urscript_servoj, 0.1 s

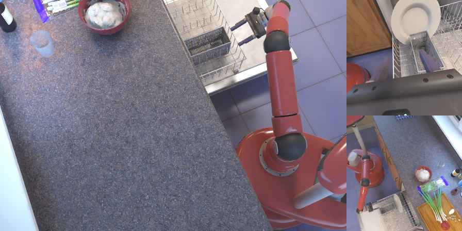R joints 61 68 -24 68 72 100 -145, 387 -478 434, 66 59 -46, 67 -74 0, 71. Torso joints 185. Camera 316 539 2212, 11 -30 -95, -94 -34 0
servoj([1.0587, 1.1857, -0.4273, 1.1792, 1.2483, 1.7381, -2.5284])
rq_move(90)
set_torso([0.185])

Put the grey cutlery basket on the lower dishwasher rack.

servoj([1.0730, 1.1675, -0.4144, 1.1917, 1.2246, 1.7405, -2.5301])
